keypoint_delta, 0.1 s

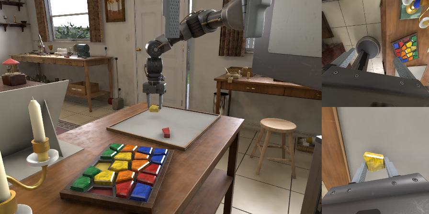R -33 333 1105, 0 100 0, 97 0 -26, 49. L 55 -12 285, 0 100 0, -64 0 77, 110. Base. Camera 406, 0 29 96, 100 0 0

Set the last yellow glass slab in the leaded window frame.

R488487466508501479493501519 L500500500 B500500500
